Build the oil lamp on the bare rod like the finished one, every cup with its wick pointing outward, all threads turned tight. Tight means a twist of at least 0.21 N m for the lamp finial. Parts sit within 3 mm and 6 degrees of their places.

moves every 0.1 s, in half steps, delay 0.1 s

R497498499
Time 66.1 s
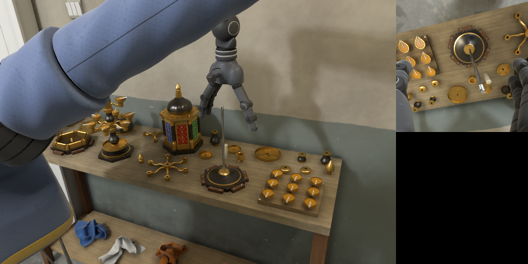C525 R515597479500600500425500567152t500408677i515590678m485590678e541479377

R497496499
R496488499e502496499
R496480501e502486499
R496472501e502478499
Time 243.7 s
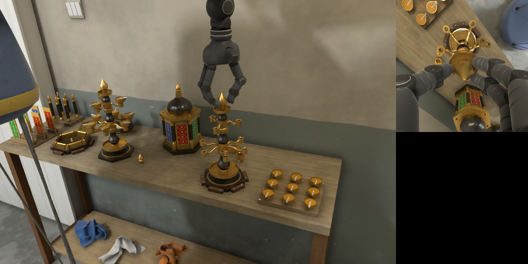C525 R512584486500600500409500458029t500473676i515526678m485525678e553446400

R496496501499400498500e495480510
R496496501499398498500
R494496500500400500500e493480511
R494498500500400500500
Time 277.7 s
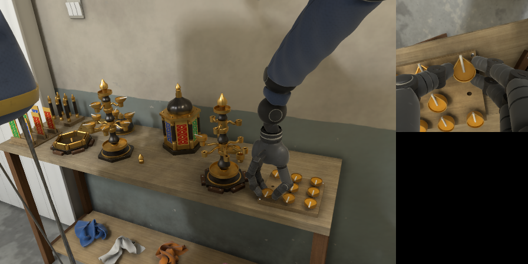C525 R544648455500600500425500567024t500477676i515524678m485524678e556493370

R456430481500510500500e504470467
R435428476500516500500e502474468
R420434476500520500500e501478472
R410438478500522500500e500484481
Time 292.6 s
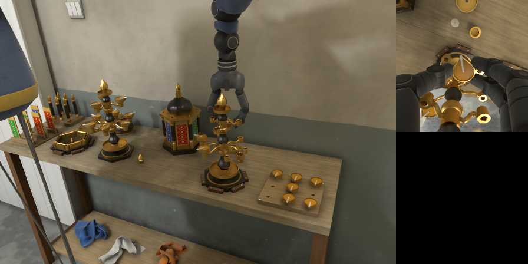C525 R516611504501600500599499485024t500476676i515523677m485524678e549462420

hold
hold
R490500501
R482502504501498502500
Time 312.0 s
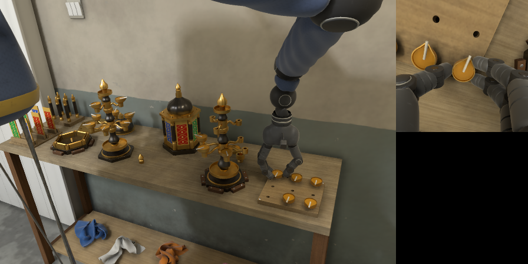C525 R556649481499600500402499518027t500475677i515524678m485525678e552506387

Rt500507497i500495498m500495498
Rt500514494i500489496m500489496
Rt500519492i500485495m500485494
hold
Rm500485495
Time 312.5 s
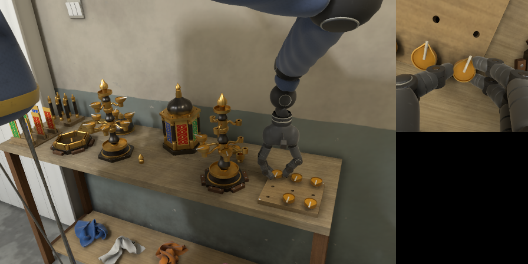C525 R556649481499600500402499518024t500477676i515524677m485524678e552506387

Rt500517494
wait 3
R497496499
R497494499
hold
hold
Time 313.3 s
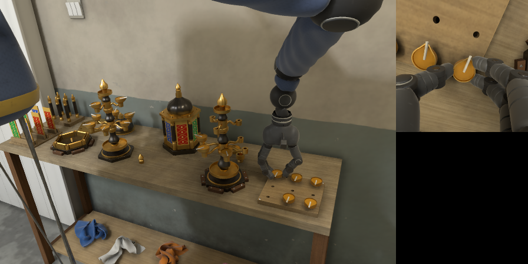C525 R556649481499600500402499518024t500477676i515523677m485524677e552506387

hold
R497476499
R496456499500496500500
R495448504500482500500
R494452506500464500500
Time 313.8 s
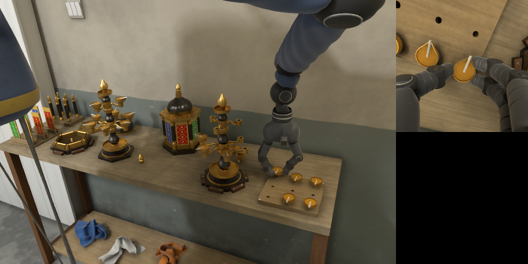C525 R556644481500600500401499517024t500477676i515523677m485524677e553503386

R491458510500450500500
R489464510500440500500e505466515
R484468510500436500500
R482470510498436501500
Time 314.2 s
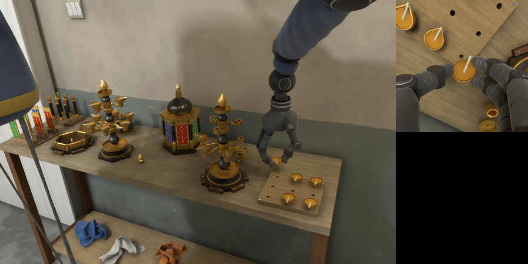C525 R555636482500600501402500483024t500477676i515523677m485524677e555497387

R482472508498438501500
R480470511500436500500
R479472507500436500500
R478470510500436500500e501468523
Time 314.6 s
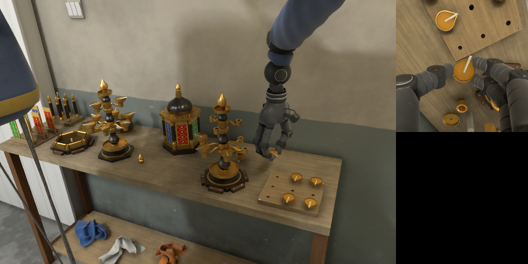C525 R552631484499600500420500440024t500477676i515523677m485524677e555491389

R478472510498436501500e500470525
R477472512500436500500e499474523
R476472510500436500500
R475472508500438500500
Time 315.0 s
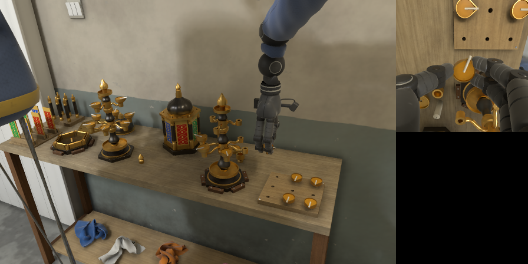C525 R547625487500600500457500410024t500477676i515523677m485524677e556484393

R475474508500436500500
R475474508498436501500
R475474508498436501500
R476474510500436500500e498470518
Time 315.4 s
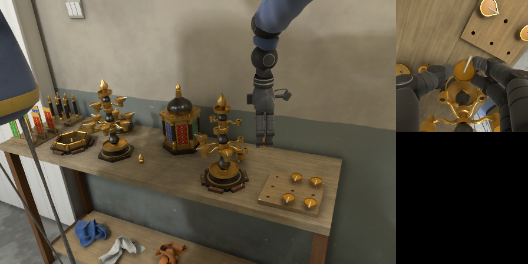C525 R543620488500600499503499400024t500477676i515523677m485524677e555478396

R473476509500436500500
R473474509500436500500
R473476507498436501500
R473476509500440500500
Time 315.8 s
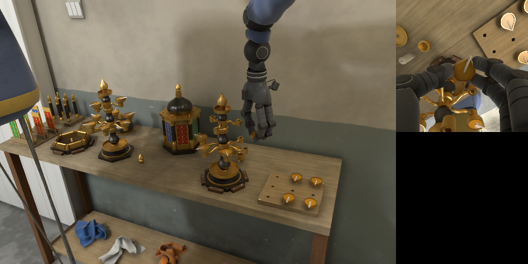C525 R538616490500600500549499413024t500477676i515523677m485524677e555471400

R470476510500456500500
R469476508500474500500
R479484505498488501500
hold
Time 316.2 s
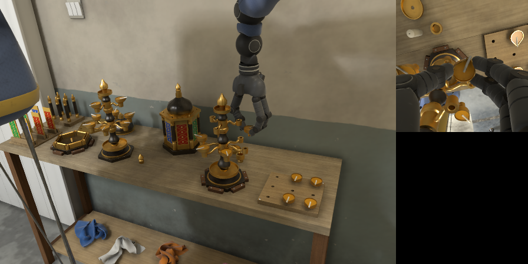C525 R532611492501600500575499433024t500477676i515523677m485524677e554467403

R498498501500500500500
hold
R496496499
R491498503
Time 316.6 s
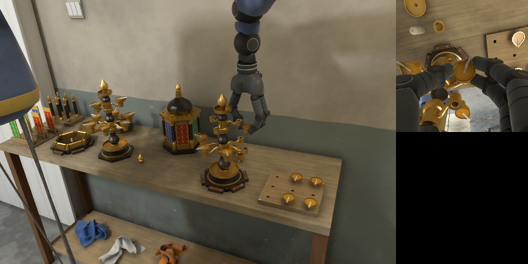C525 R532611493501600499576499435024t500477676i515523677m485524677e554467404

R486502509500498500500e499502517
R480508515
R477510520501496497500
R479510518
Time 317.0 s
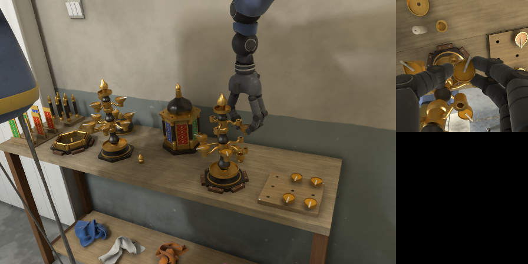C525 R529612494500600499576499435024t500477676i515523677m485524677e553467407

R485506513
R490506508
R494506502
R497508499
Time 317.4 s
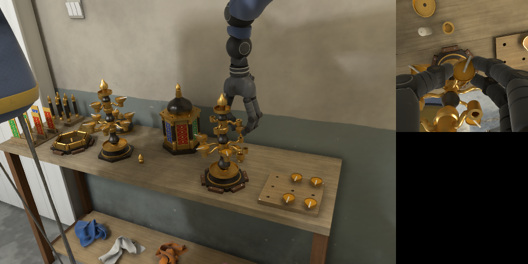C525 R527614497501600500577499436024t500477676i515523677m485524677e552469410

R497508499
hold
hold
hold
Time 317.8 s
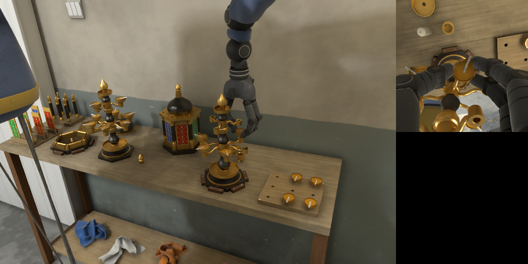C525 R527616497501600500577499436024t500477676i515523677m485524677e552470411

R497504499
R497508499
R497510499
R498508501
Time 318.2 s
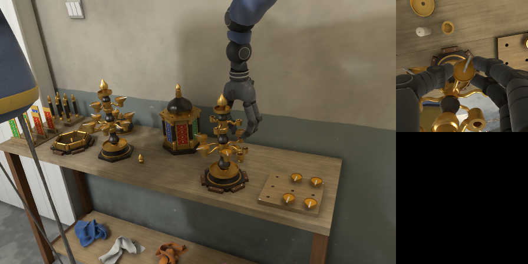C525 R527618497501600500577499436024t500477676i515523677m485524677e552471411

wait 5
Rt500509497i500493498m500492498
Rt500501500i500499500m500499500
Rt500499500i500501500m500501500
R497500499t500498500i500503500m500503500
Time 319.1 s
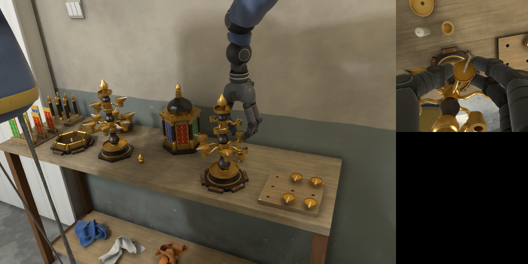C525 R527619497501600500577499436026t500475676i515524678m485524678e552471411

Rt500497500i500503500m500503500
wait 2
Rt500498500i500501500m500501500
Rt500498500i500502500m500501500
Rt500498500
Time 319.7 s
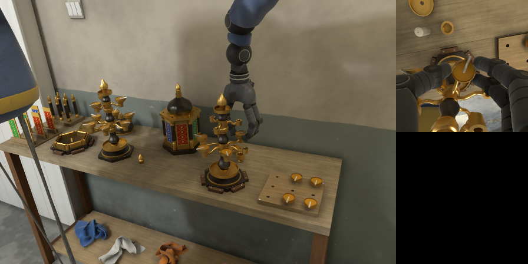C525 R527619497501600500577499436034t500471676i515528678m485528678e552472411

Rm500501500
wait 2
R498474501
R502452499500502500500
R520446496500520500500
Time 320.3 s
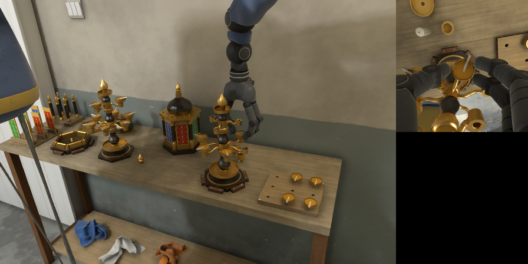C525 R527616497501600500577499436036t500470676i515529678m485529678e552471411

R537458490500540500500
R547472488500556500500
R544486485500564500500
R540498482500566500500
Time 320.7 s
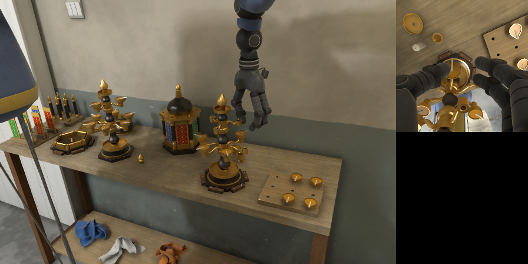C525 R535609495501600500554499416036t500470676i515529678m485529678e554468404

R542504482500568500500e506514475
R541510478500568500500
R541510478499566498500
R544514475499566498500
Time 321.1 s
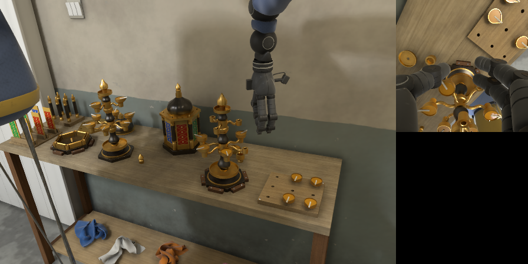C525 R544610491500600499507499400036t500470676i515529678m485529678e555471398

R542518475500566500500
R542520475502566499500
R542520475502568499500
R544520475499568498500e501526478
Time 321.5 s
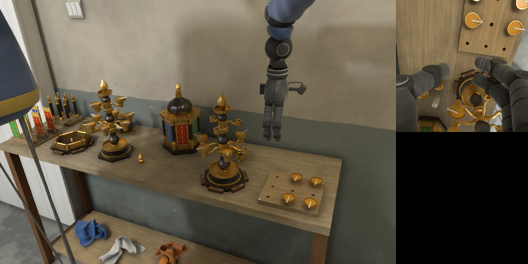C525 R554615486500600500459500409036t500470676i515529678m485529678e556477391

R542518475499566498500e501524483
R540520476501566497500e501526477
R542522473502566499500
R542520473502566499500
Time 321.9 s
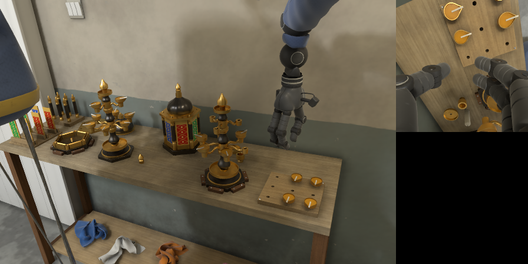C525 R564620480500600500420500439036t500470676i515529678m485529678e557482385

R539522472499566498500
R538522475499566498500
R539524476499568498500
R537522477501568497500e497526484
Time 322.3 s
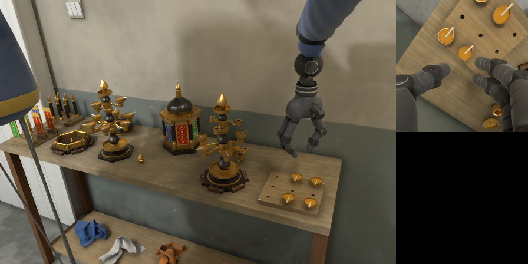C525 R573625475500600500401500485036t500470676i515529678m485529678e556488380

R532524477502566499500e497528491
R531524479502566499500e496532493
R529530480499562498500e494532494
R526534483501544497500
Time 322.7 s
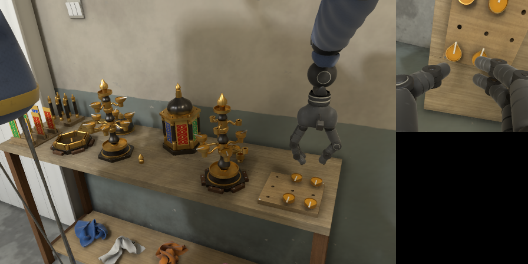C525 R581631470500600500406500533036t500470676i515529678m485529678e556493377

R518536485499524498500
R509522490
R501506497
R498496501502500499500
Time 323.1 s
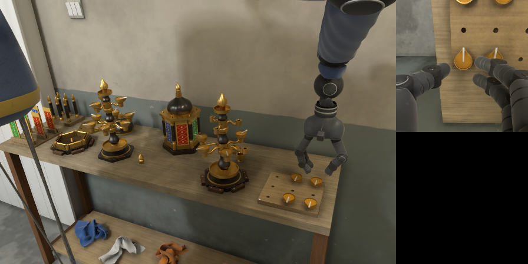C525 R584638468500600499412500548036t500470676i515529678m485529678e555498377

hold
R496498499
R496514499500504500500
R494530500500508500500
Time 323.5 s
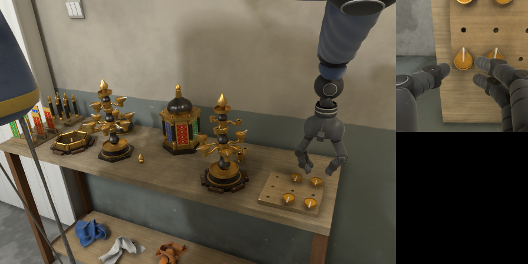C525 R584638468500600500412500548036t500470676i515529678m485529678e555498376

R494538500500508500500
R496536499
R497526499502502499500
R497518499
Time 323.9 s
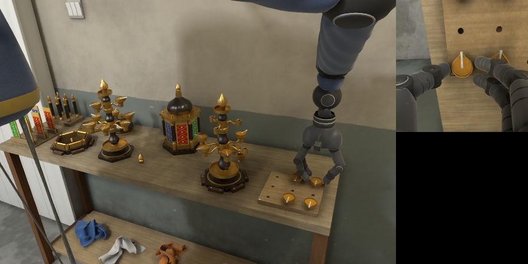C525 R584646468500600500415500552036t500470676i515529678m485529678e554503379

R497510497
hold
hold
R498496501t500504500i500497500m500496500
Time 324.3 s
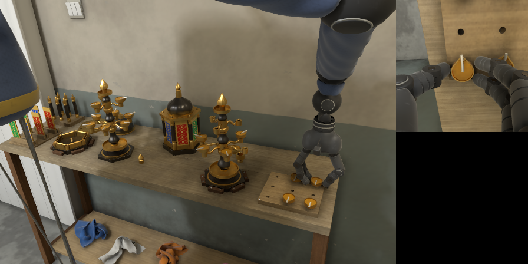C525 R584649468500600501415499553036t500470676i515529678m485529678e553505378

Ri500496500m500495500
Rt500504500
Rt500504500i500496500m500495500
Rt500499500i500496500m500495500
Rt500501500i500501500m500499500
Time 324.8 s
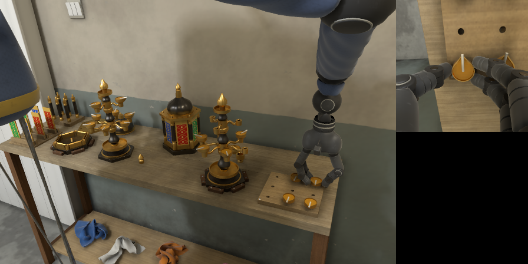C525 R584649468500600501415499553028t500474677i515525678m485524678e553505379

Rt500508498i500496499m500495498
Rt500516494i500492497m500491496
Rt500520492i500486495m500486494
Rm500486495
Ri500486495m500485495
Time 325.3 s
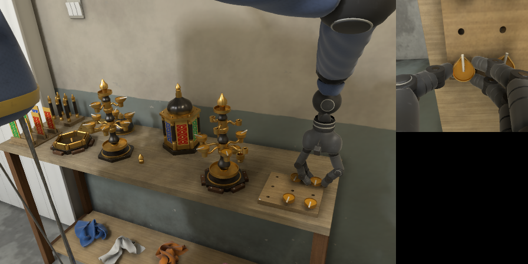C525 R584649468500600501415499553025t500476676i515524677m485523678e553505378

Ri500486496
hold
R496492499
R496476501
R494456502500498500500
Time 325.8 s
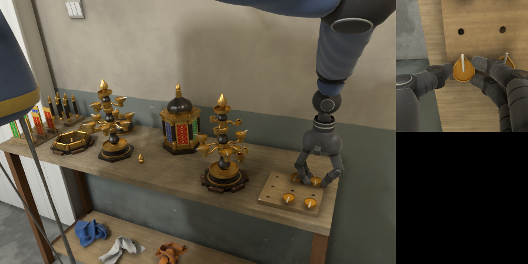C525 R584648468500600501415499553024t500476676i515523677m485523677e553505378

R481442500500486500500e508468493
R466436499500472500500
R450438502500454500500
R439446501498442501500
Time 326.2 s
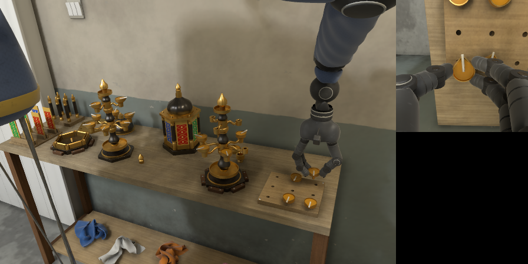C525 R580638468500600501410500544024t500476676i515523678m485523677e555498375

R429452503498436501500
R426454506498436501500
R423458505498436501500e504468501
R422458505499436503500
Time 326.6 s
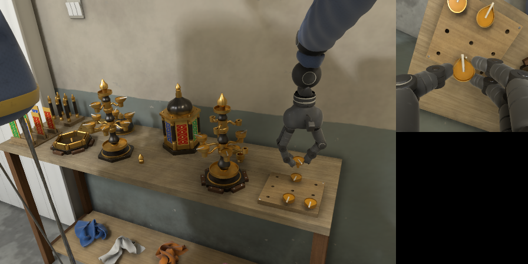C525 R567628469501600501400501501024t500476676i515523678m485523677e556491372

R420458506499438503500
R418460507499438503500
R418462508500438500500
R418464507498436501500e502476518
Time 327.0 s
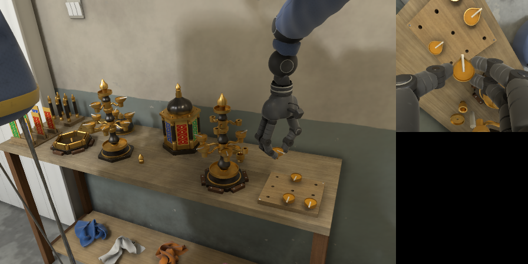C525 R550620470500600500410500455024t500476676i515523678m485523677e557485372

R416464507498436501500e501478523
R417466511499442503500e500484525
R422476512499460503500e500488525
R438482510500482500500
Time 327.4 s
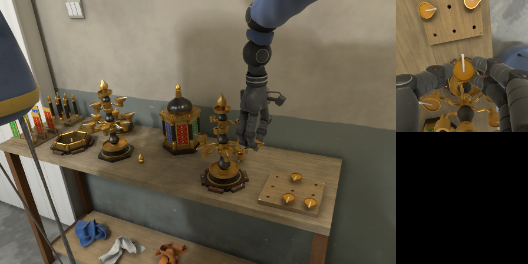C525 R533613471500600500440500420024t500476676i515523678m485523677e557480377

R461490505500494500500
hold
hold
hold
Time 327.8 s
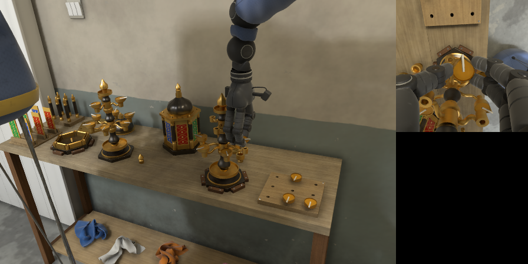C525 R525611473500600500447500415024t500476676i515523678m485523677e557479380

R500500506
R504502513498500501500
R509504520
R514506523
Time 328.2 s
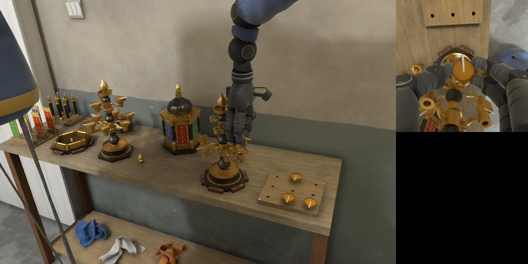C525 R526611474500600500447500415024t500476676i515523678m485523677e557479382

R511506520499500498500
R509504514
R503504508
R499506503
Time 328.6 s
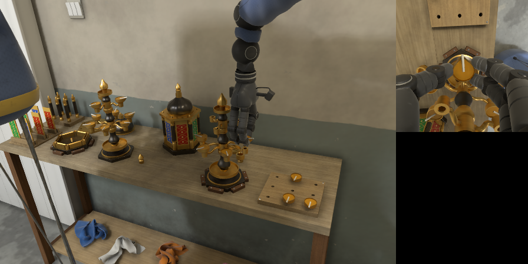C525 R529613478500600499447499415024t500476676i515523678m485523677e557480386

R497508499
R497508499
R498504501t500517494i500485495
hold
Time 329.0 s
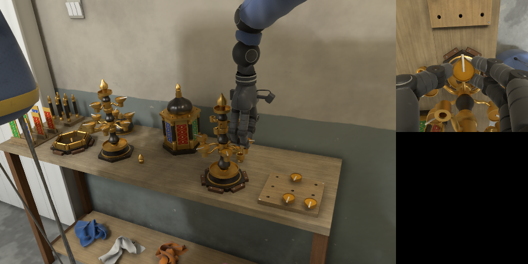C525 R529615478500600499447499415024t500476676i515523678m485523677e557482386

hold
hold
R497502499
R497508499
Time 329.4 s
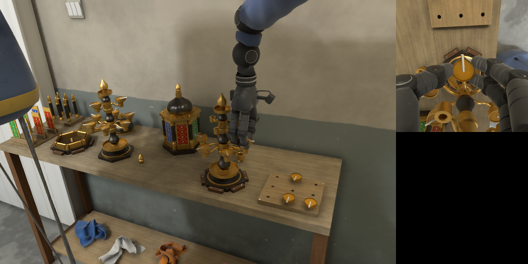C525 R529616479500600499447499415024t500476676i515523678m485523677e557482386

R497510499
R497510499
hold
hold
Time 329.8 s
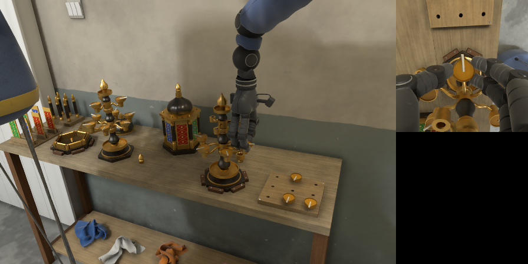C525 R529618479500600499447499415024t500476676i515523677m485523677e556483386

hold
Rt500513496i500489496m500489497
Rt500504499i500496499m500496499
Rt500499500i500501500m500501500
Rt500498500i500502500m500502500
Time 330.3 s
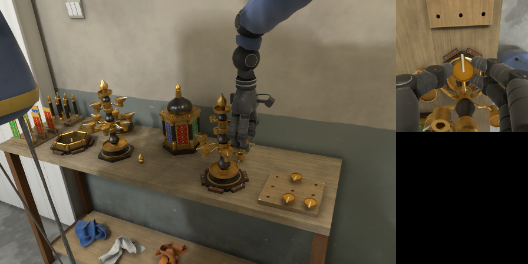C525 R529618478500600499447499415026t500475676i515523677m485523678e556484386

Rt500497500i500503500m500503500
Ri500503500m500503500
hold
hold
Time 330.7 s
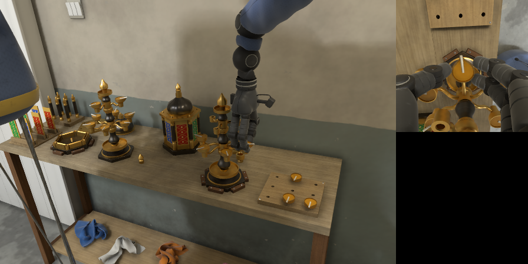C525 R529619478500600499447499415033t500472676i515527678m485527678e556484386

Rt500499500i500501500m500501500
Ri500501500m500501500
Rt500498500m500501500
Ri500501500m500501500
hold
R496494499
R496476499
R502456499499504498500
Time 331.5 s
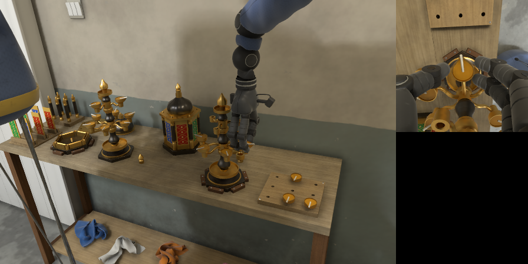C525 R529618478500600499447499415036t500469676i515529678m485529678e556483386

R523448492499518498500
R549456483500536500500e505478465
R571476480501552502500
R584500480500560500500
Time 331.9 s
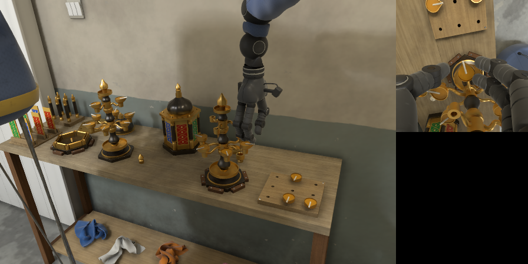C525 R536609476500600499432500426037t500469676i515529678m485529678e557479381

R585526484500562500500
R581544490501562497500
R577558495501564497500
R570568500501564497500e495544510
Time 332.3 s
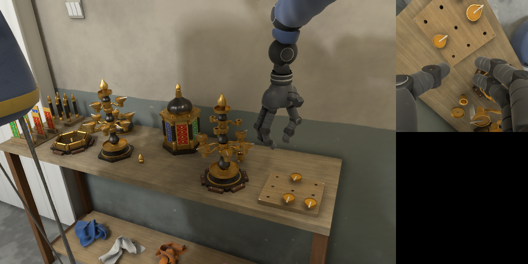C525 R555616473500600499406499465037t500469676i515529678m485529678e557483375

R560574503501562497500e493546517
R553572507501558497500
R537566504501544497500
R521554506501524497500
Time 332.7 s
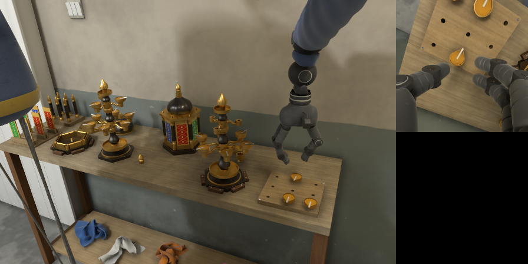C525 R568632474499600499400499508037t500469676i515529678m485529678e556492379

R507530502501510497500
R499508503
R496496501501500497500
hold
